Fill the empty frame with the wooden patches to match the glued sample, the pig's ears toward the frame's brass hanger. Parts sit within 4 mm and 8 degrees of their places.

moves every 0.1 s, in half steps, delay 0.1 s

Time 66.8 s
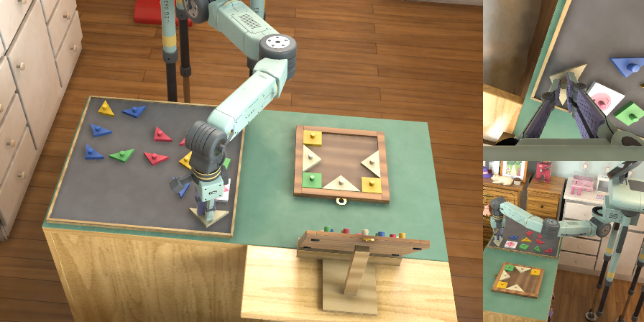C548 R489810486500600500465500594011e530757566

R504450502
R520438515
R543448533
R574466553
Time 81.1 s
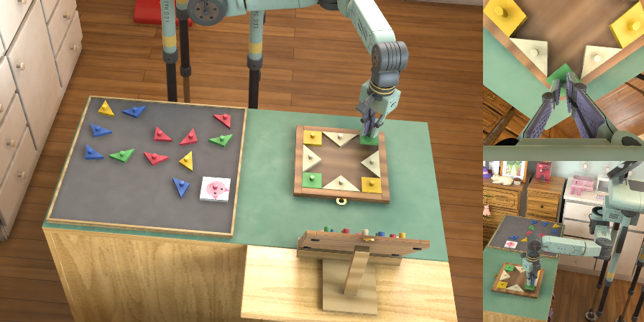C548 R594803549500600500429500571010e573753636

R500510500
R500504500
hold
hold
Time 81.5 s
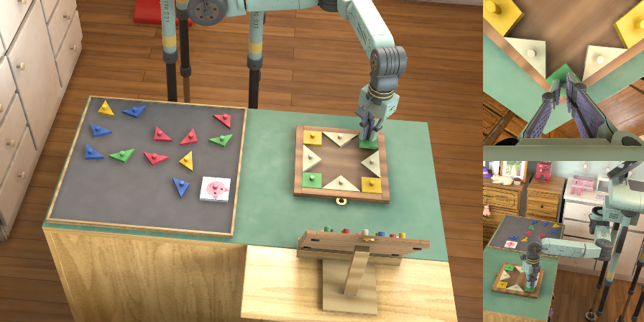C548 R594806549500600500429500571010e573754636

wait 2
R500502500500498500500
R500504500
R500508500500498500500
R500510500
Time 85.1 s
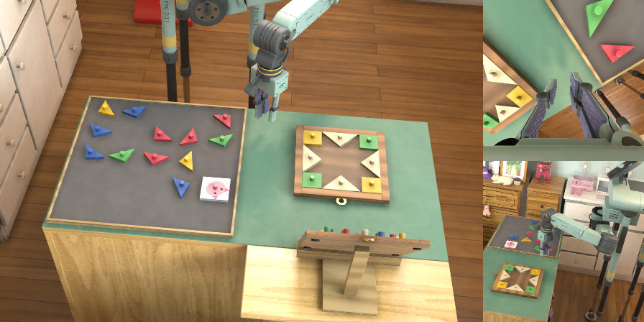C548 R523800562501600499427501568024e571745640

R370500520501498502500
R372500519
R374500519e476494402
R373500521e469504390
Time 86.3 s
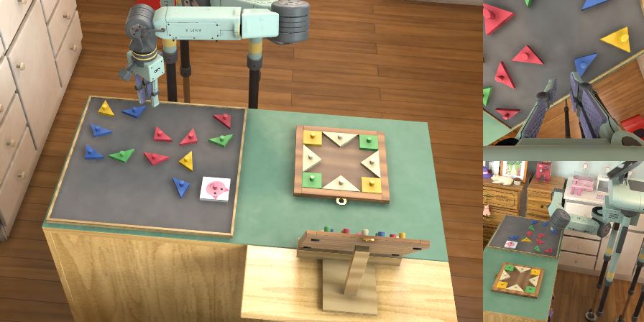C548 R444800574501600500425501566024e537738577

R455514505
R480518502
R494518502
R498516501
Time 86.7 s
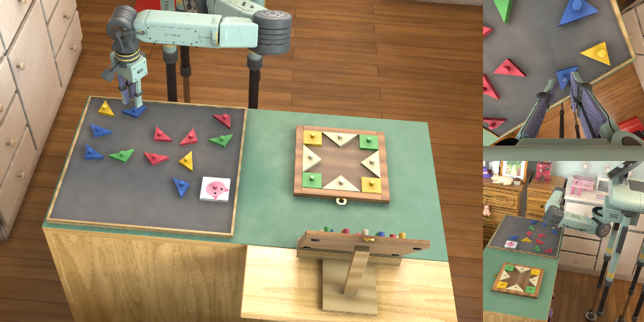C548 R436803576501600500425501566024e526740568

R500510500
hold
hold
hold
R500514497
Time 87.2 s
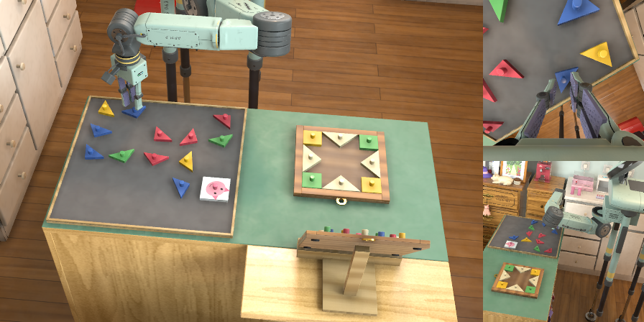C548 R436805576500600500425500566024e526741568

R500528497500500500476
R499528498
R500516500
R500506500
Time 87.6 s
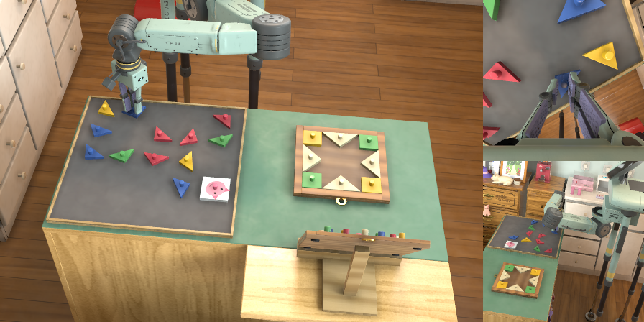C548 R436810575500600500425500566014e526742567

hold
hold
R500476500
R503452498
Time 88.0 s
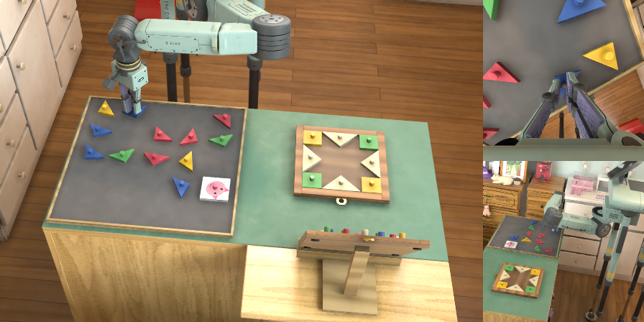C548 R436810575500600500425500566010e526742567

R525440490500498500500
R549448480500494500500
R582466467500492500500
R605484458502490499500
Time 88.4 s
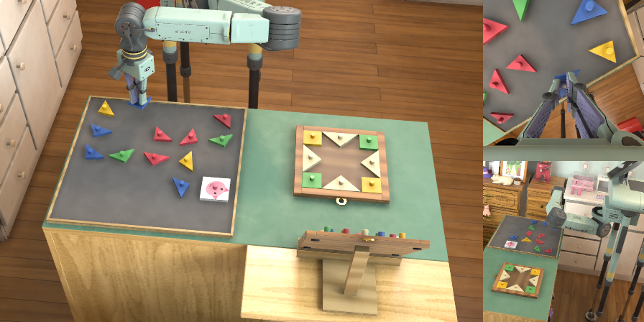C548 R443798572499600499423500564010e532739572

R614496454502490499500e594536571
R618500452502490499500
R618500452499490498500
R620500452499490498500
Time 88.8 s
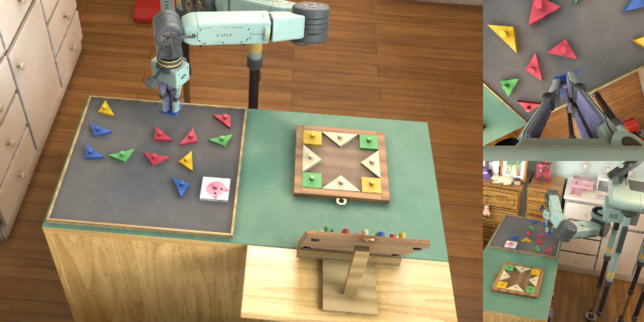C548 R467797563499600501419499558010e551746587

R618500452499490498500
R616502453500490497500
R616502453500490497500e532488570
R618500452499490498500e525482568
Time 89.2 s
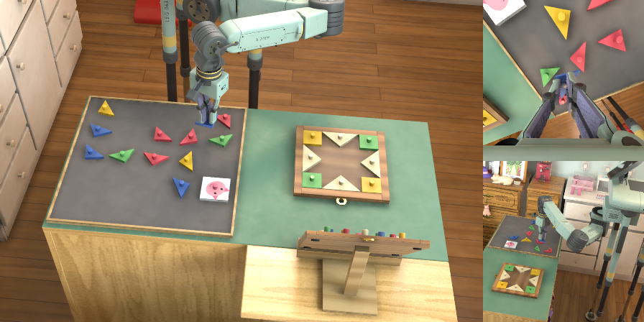C548 R491797553499600501415499552010e563751603

R619500451499490498500
R616502453499492498500
R618500452499490498500
R619500451499490498500
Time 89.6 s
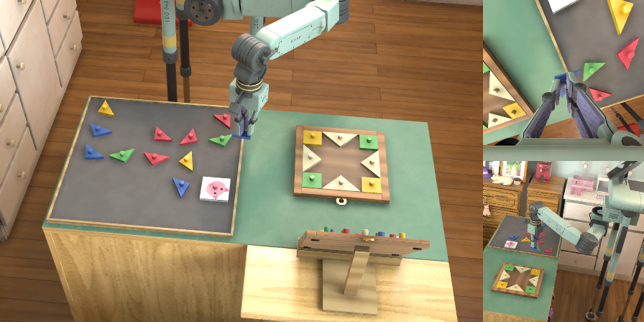C548 R516797543499600500411499546010e568751614

R616500453499490498500
R614502454499490498500
R616500453499490498500
R613502453499492498500
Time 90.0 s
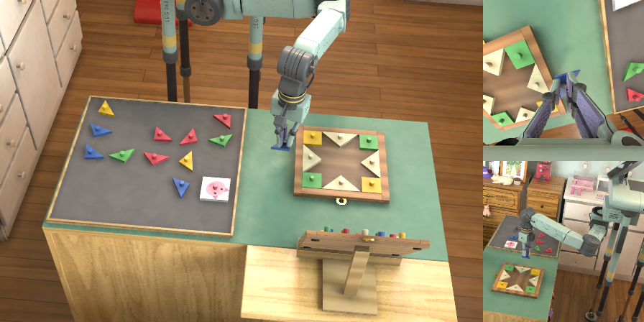C548 R540797534499600500408499540010e569753618

R595506458499492496500
R569510469498492497500
R541514481
R518518490499498498500
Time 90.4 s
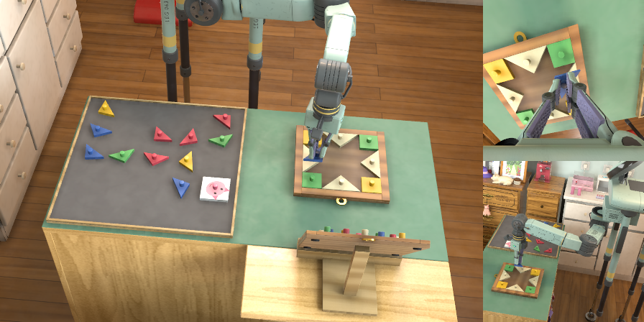C548 R559798526499600500406499534010e568753615

R504518495
R499516498
R498510501
R500504500
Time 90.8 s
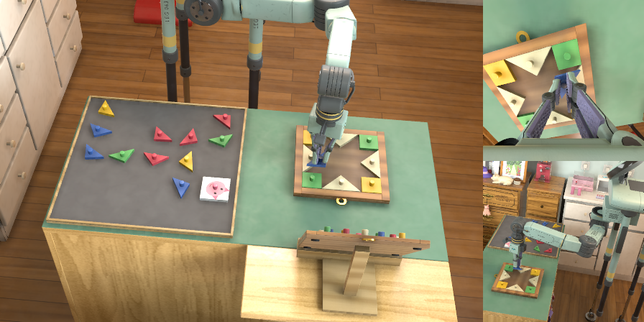C548 R560802525500600500406500534010e568755614

hold
hold
R500514500500502500500
R500526500500504500500
R500530500
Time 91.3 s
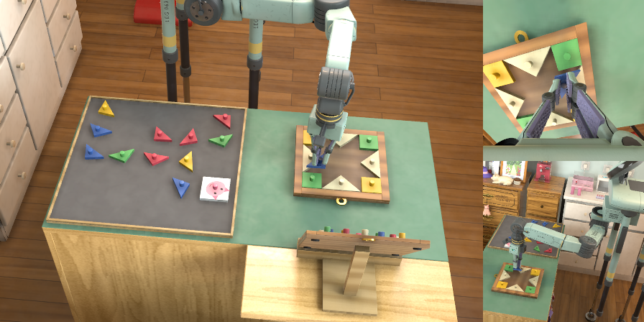C548 R560804525500600500406500535010e569756614

R500524500
R496516498
R492510496
R489504495
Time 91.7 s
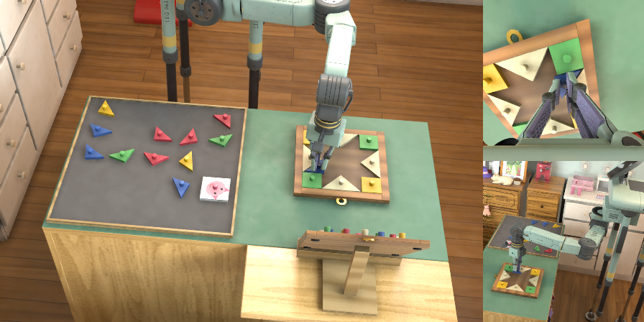C548 R559808525500600500407500535010e569758614

R490502497
R493500497
hold
hold
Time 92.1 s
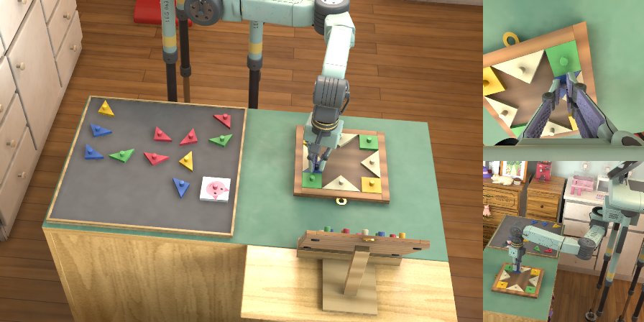C548 R558809525500600500406500535010e569758614

hold
R499500498498500501510
R499500498498500501509
hold
hold
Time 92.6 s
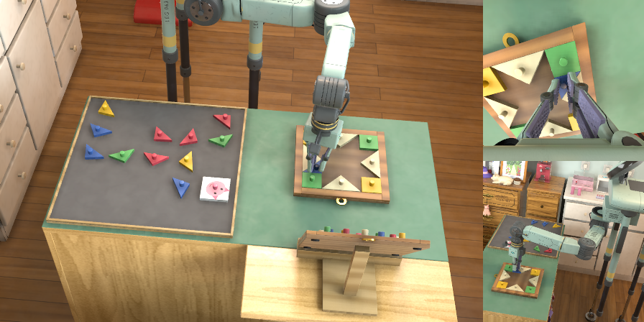C548 R558809525500600500407500536017e569758614

hold
hold
R500478500
R497456502500500500505
R480456514500504500500
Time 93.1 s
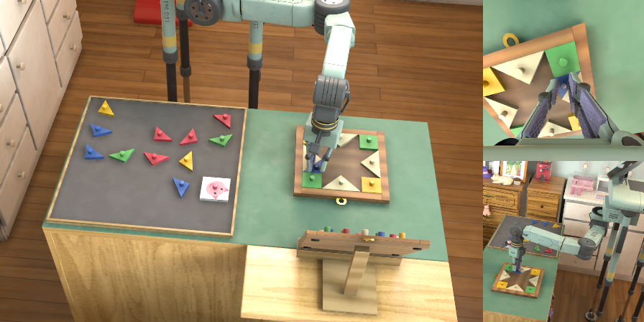C548 R558806524500600499406500535019e569756614

R460472530502508499500
R437484549502512499500
R420490563500514500500
R408494571501514502500e512508538
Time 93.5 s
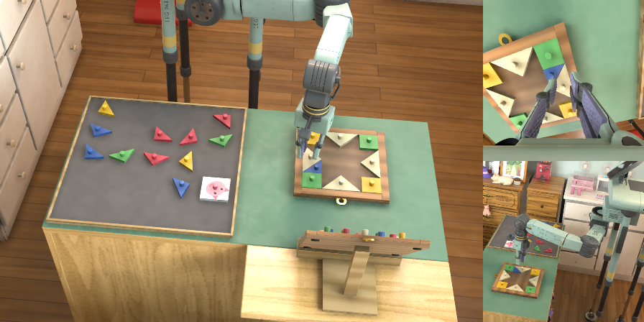C548 R550801530501600500408501540024e569754617

R407498573501514502500e509508530
R407500573501514502500e507502527
R408502571501514502500
R405500574501514502500
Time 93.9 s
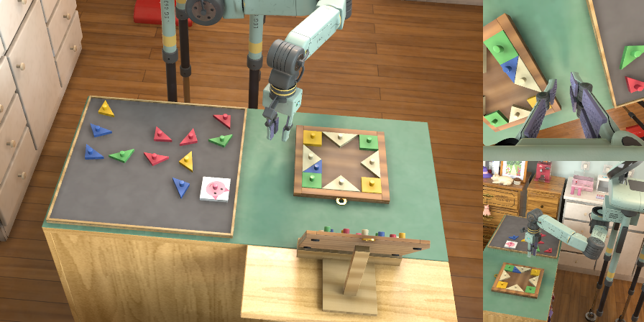C548 R531800545501600499413501549024e571754625

R408500571501514502500
R408500571501514502500
R410502567504514502500
R425506557504514502500
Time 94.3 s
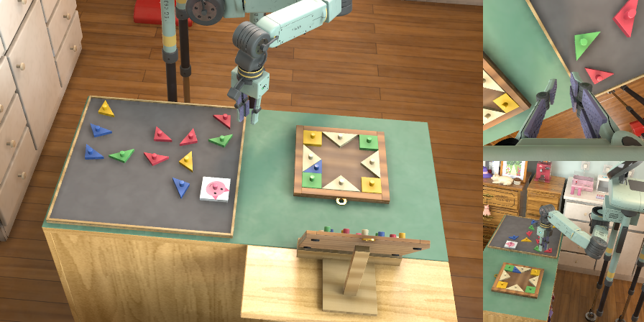C548 R512800560501600499419502558024e571753627

R442510546501512502500
R465514527
R482516513501504502500
R494518502
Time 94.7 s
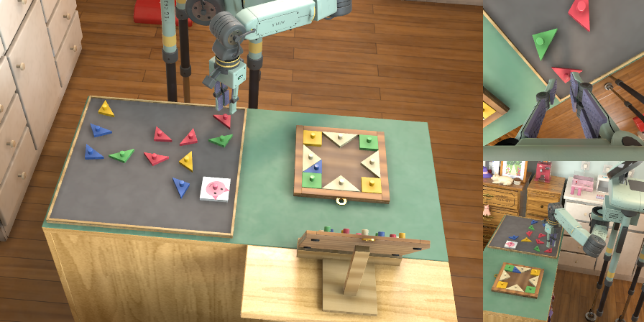C548 R499802570501600499423501564024e571752624

R497516500501500502500
R500510500
hold
hold
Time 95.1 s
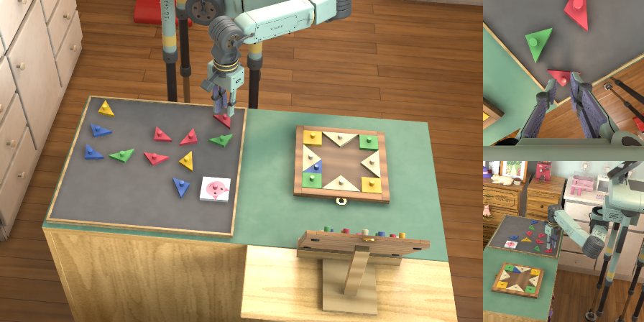C548 R499805570500600500424500565024e571753624

hold
R500516497
R500530497500498500476
R500528500
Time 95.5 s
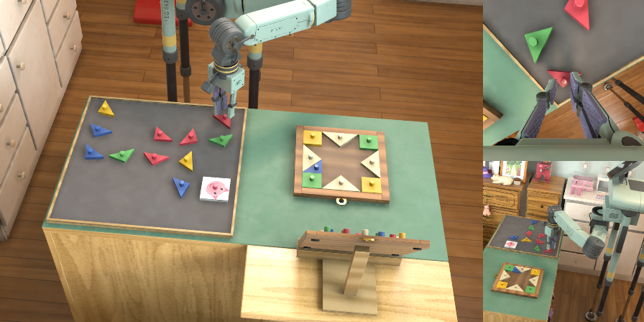C548 R499807570500600500424500565024e571754624

R501516502
hold
hold
R500476500
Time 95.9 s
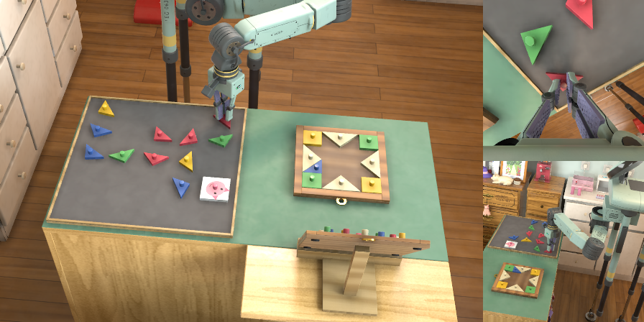C548 R499810570500600500423500564011e571755624

R503452498500498500500
R520440483500482500500
R545448466500464500500
R573466444500450500500
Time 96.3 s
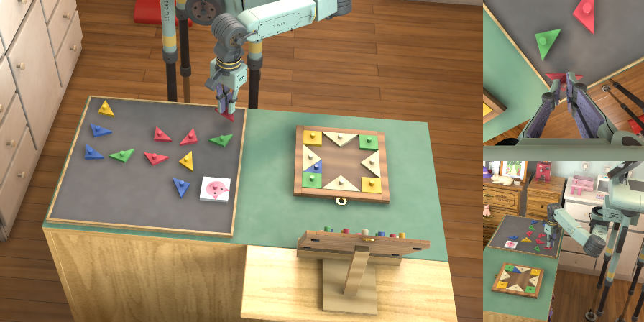C548 R501801568500600500418500557010e571751625

R593484428500442500500
R604496418500438500500
R603500421499438498500
R603500421498438497500
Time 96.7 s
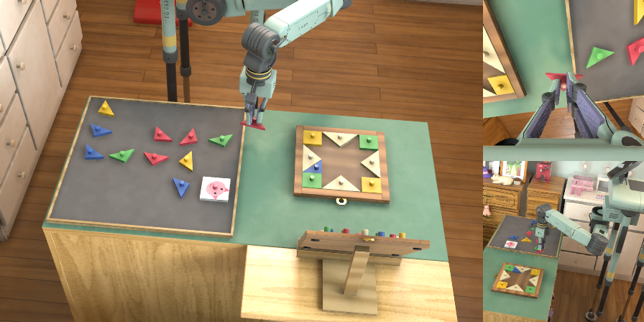C548 R521797553499600501402499519010e571748628

R605500419498438497500
R604500418499438498500
R605500417499438498500
R602500419498440497500e487504450
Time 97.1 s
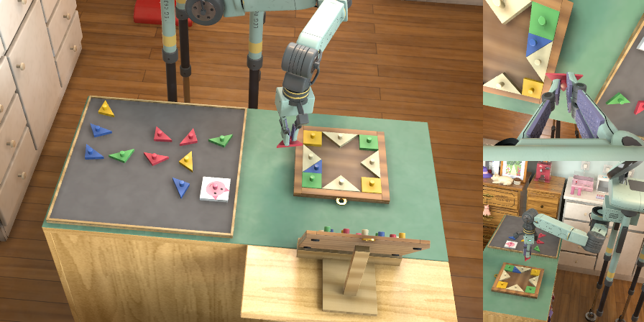C548 R543797536499600501403499474010e569747623

R603502421498438497500
R585506433499442498500
R562510449498450497500
R539516468498466497500
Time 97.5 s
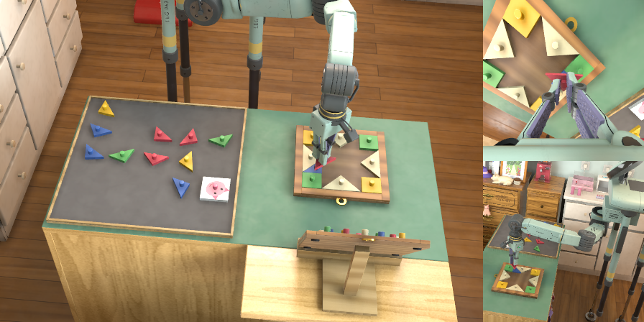C548 R562798522499600501422499437010e566748612

R517518483499484498500
R504518495
R499516498
hold
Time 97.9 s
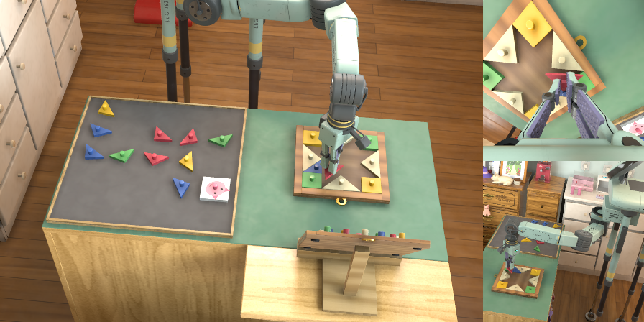C548 R566801519500600500430500428010e565749608

R500504500
hold
hold
R497514500500506500500
R498528501500510500500
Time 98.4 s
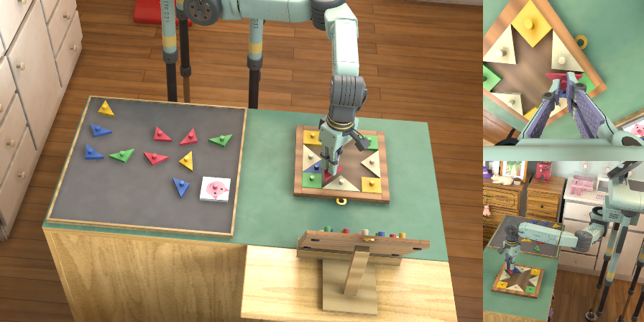C548 R566802519500600500430500429010e565750609

R498530501500508500500
R500522500
R498516497
R497512492
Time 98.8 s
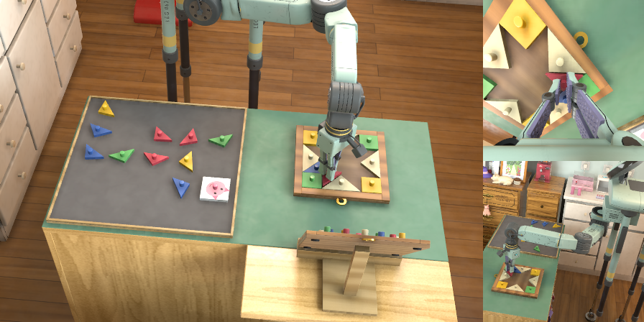C548 R565808519500600500427500432010e566752609

R496506491
R494502492
R495500493
R498500497
